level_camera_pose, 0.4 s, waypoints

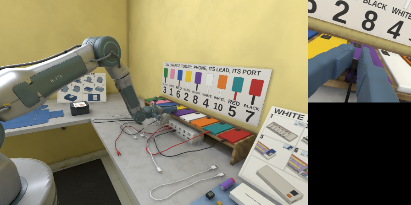R 139 296 888, 87 1 50, 50 0 -87, 10. Base. Camera 426, 1 28 96, 100 -4 0
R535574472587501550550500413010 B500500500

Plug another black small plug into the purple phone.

R534577472587501550550500413010
